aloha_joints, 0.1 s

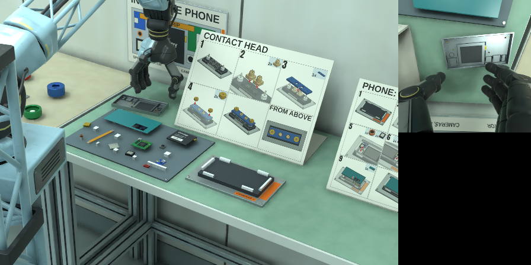R joints 14 66 16 63 -16 52 -72, 919 -92 47, 2 2 -100, 26 96 3, 87, tips 0 -56 176, 30 54 178, 0 54 178, -30 54 178. Torso joints 573. Camera -920 -647 975, 85 19 -49, 24 -97 3
[0.250, 1.159, 0.272, 1.099, -0.287, 0.905, -1.265, 0.57, 0.000, -0.056, 0.176, 0.030, 0.054, 0.178, 0.000, 0.054, 0.178, -0.030, 0.054, 0.178, 0.573]

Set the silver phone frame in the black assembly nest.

[0.274, 1.162, 0.332, 1.112, -0.359, 0.921, -1.522, 0.57, 0.000, -0.057, 0.176, 0.030, 0.054, 0.178, 0.000, 0.054, 0.178, -0.030, 0.054, 0.178, 0.573]
